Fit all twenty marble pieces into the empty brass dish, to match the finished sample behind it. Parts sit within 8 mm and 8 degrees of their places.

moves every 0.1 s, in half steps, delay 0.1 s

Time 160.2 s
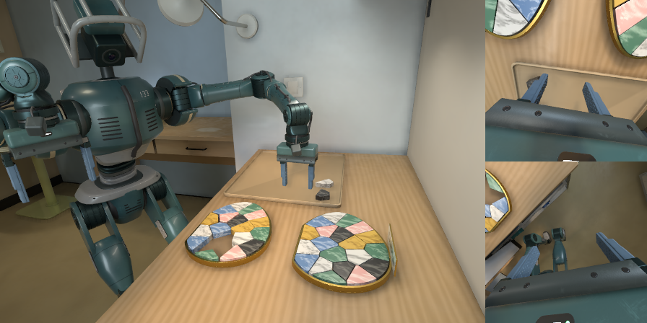C520 R402552378500600500429500430110e330516363 L537593450500600500405500532068e515523522

L579510578500444500500
L571516570501448498500
L556520555501458498500e497504516
L542520540500470500500
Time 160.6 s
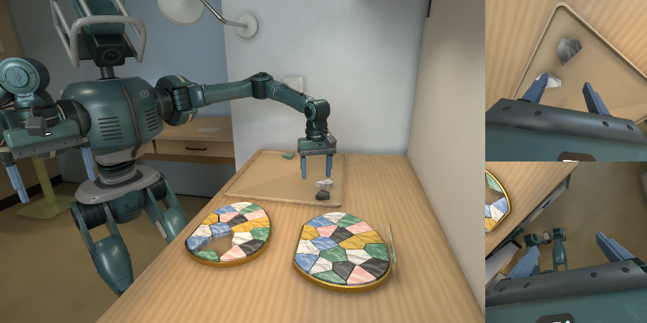C520 R402552378500600500429500430110e330516363 L554595466501600500400501490068e514525529

L526516525501482498500
L512514514501490498500
L505508504
L502502501500500500500
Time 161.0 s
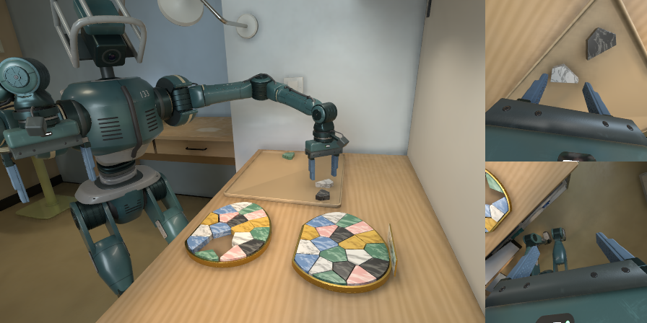C520 R402552378500600500429500430110e330516363 L559599471501600500403501478068e514526530

hold
hold
L499514498502500501500
L499526496501500502500
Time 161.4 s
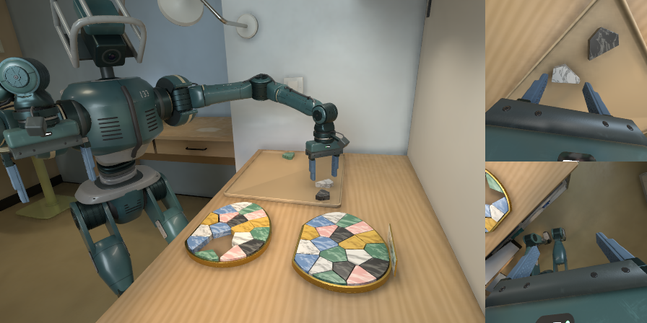C520 R402552378500600500429500430110e330516363 L559600471501600500402501478068e514527529

L501522498
L500512500500500500496
hold
L500502500500500500496
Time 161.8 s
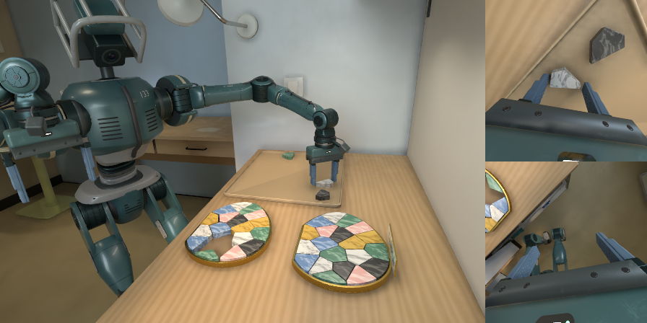C520 R402552378500600500429500430110e330516363 L559603471500600501402500478064e514528528

hold
L500500500500500500496
hold
L500500500500500500496
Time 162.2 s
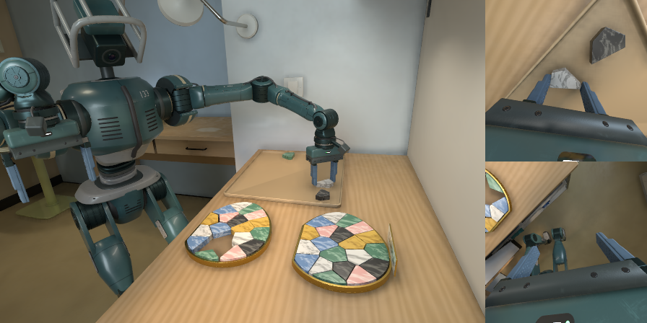C520 R402552378500600500429500430110e330516363 L559603471500600501402500478058e514528528

hold
L500496500
L500484500
L499472498500500500506
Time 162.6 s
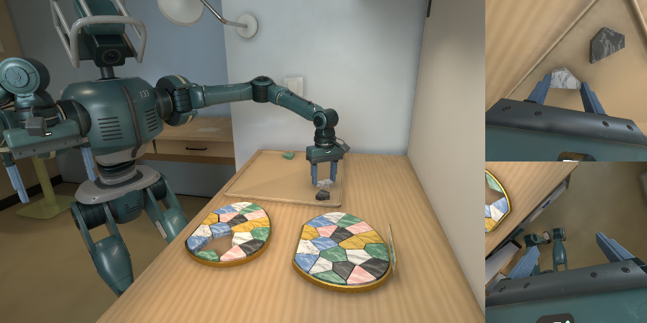C520 R402552378500600500429500430110e330516363 L559602471500600501402500478057e514528528

L486462490500498500500
L473458477500496500500
L453466461500492500500
L436478443500490500500e501480484
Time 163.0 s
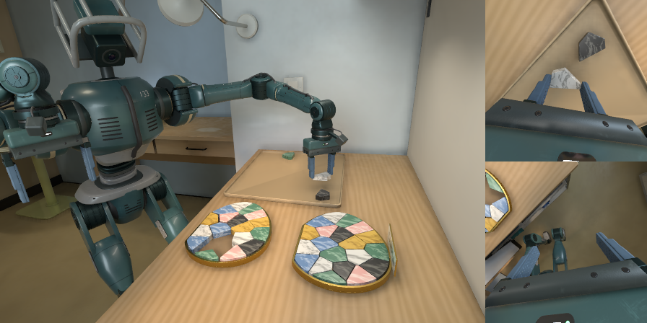C520 R402552378500600500429500430110e330516363 L553594466500600500403500474057e514525529

L417490429500488500500
L405496419500484500500
L402500416499484502500
L402500416499484502500e503486436
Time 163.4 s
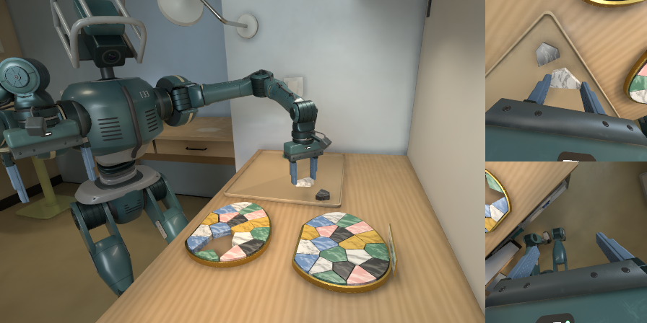C520 R402552378500600500429500430110e330516363 L533593449500600500407501464057e515522520

L402500416499484502500
L402498416500484500500
L402500416500484500500
L402500416500484500500e486494416
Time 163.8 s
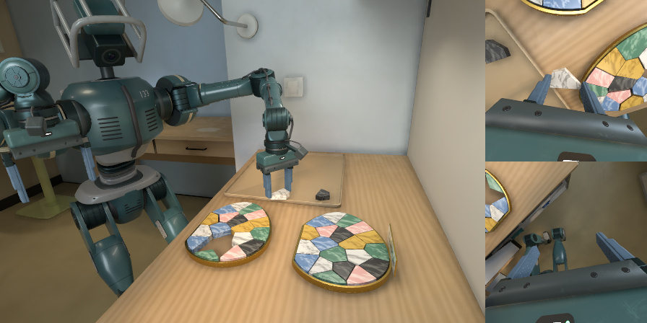C520 R402552378500600500429500430110e330516363 L511593430500600501412501453057e514520503

L402500416499484502500e479492412
L402498416499484502500e471492410
L402500416498484499500
L402500416498484499500
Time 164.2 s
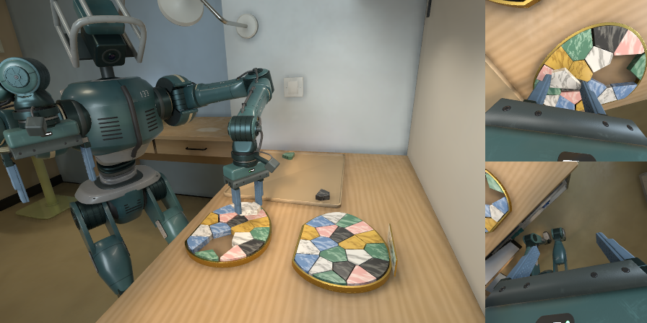C520 R402552378500600500429500430110e330516363 L488593412500600501418500442057e507519482

L409504422500484500500
L417510431500486500500e449508422
L433516444498490499500e454508438
L452518458498494499500e463510455
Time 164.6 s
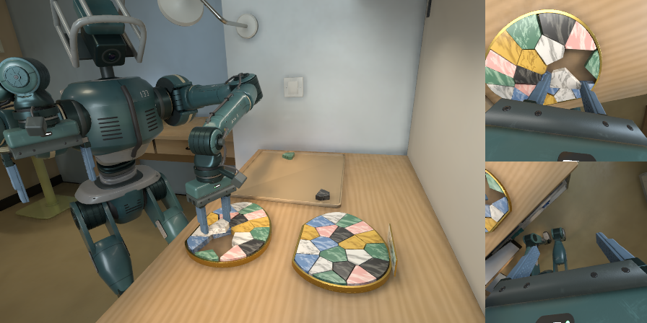C520 R402552378500600500429500430110e330516363 L470595397500600501425501434057e496521465

L472516475499496502500
L485512487
L495508494498498499500
hold
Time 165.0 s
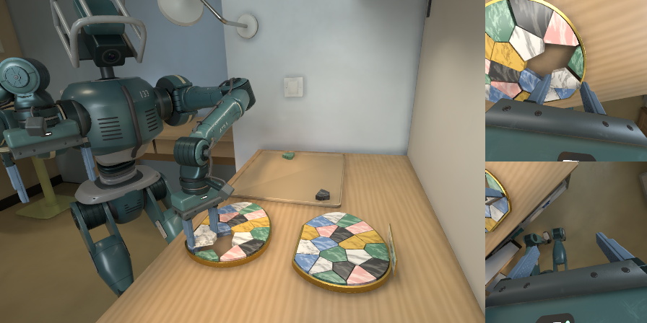C520 R402552378500600500429500430110e330516363 L466598393500600500427500432057e492524461

hold
hold
L501504502
L501508502
L501512502
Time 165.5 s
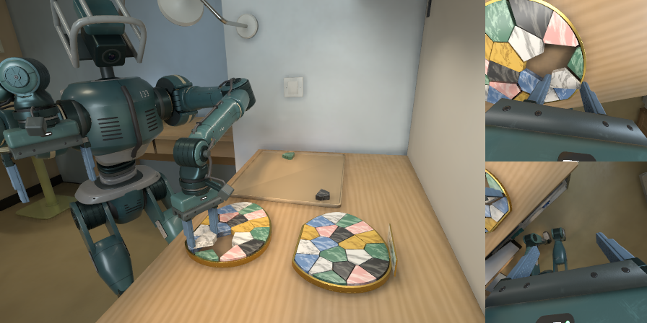C520 R402552378500600500429500430110e330516363 L466598393500600500427500432057e493524461

L500512500
L497512497
L493512496
L495508496
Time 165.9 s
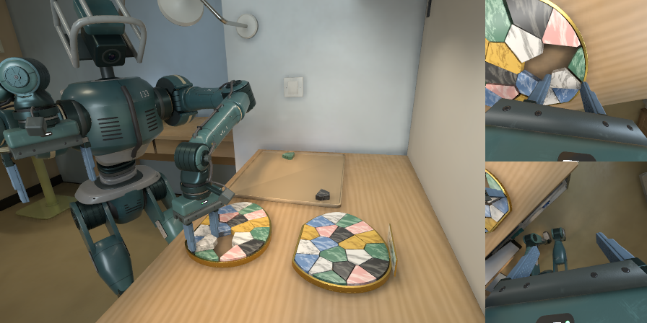C520 R402552378500600500429500430110e330516363 L465601393500600500427500432057e492526460

L499502498500500500510
L498500499500500500506
hold
L500500500
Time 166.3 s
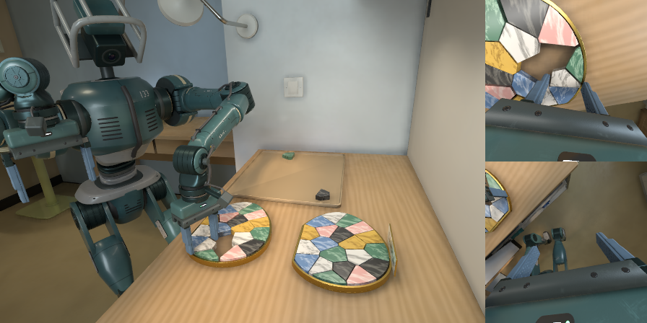C520 R402552378500600500429500430110e330516363 L465602393500600500427500432063e492526460

hold
hold
L500486500
L502470501499500502497
L514460508499502502500
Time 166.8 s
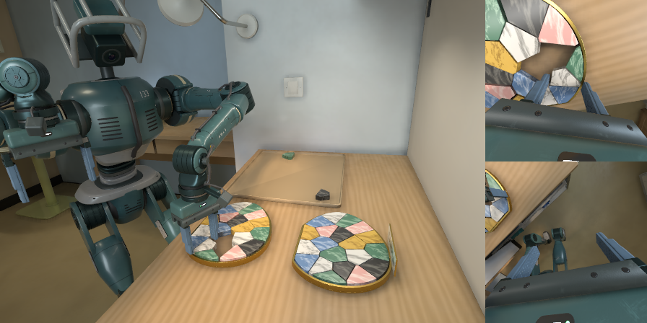C520 R402552378500600500429500430110e330516363 L465600393500600500427500432063e492525460

L530462519
L550474534502504501500
L570488546e540484554
L587496558500506500500e547490566
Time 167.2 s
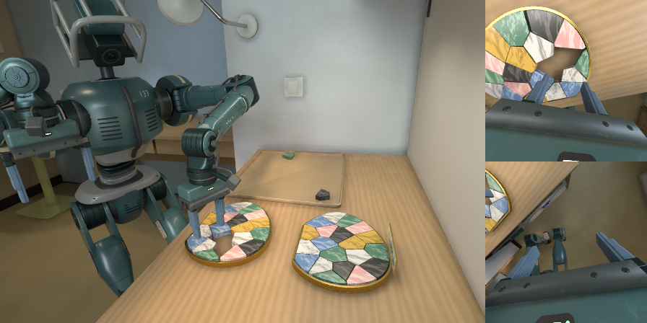C520 R402552378500600500429500430110e330516363 L473593398499600500425499434060e499521469

L599498566500508500500e549496580
L606500570500506500500e544498582
L606502570500506500500e536498580
L604502569502508501500
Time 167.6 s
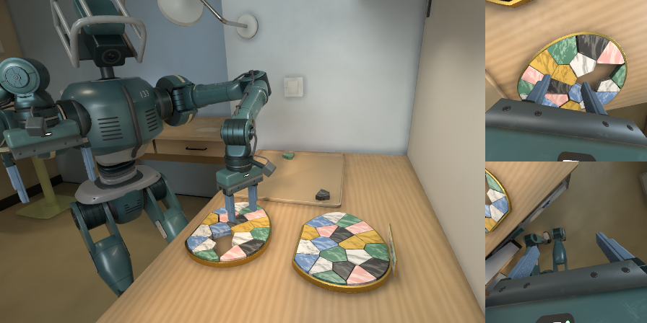C520 R402552378500600500429500430110e330516363 L496593412499600500422499437060e509520487

L602500569502506499500
L604500569501506498500
L604500569500508500500e514506565
L604502569500506500500e509502553
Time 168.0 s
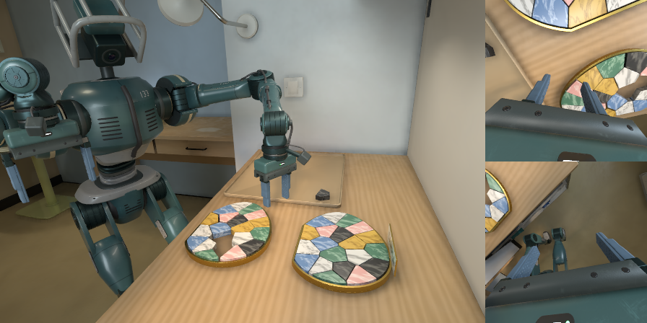C520 R402552378500600500429500430110e330516363 L519593428499600500419499442060e514522503

L605502567501506498500
L598508563501506498500
L589516558500506500500
L571520547
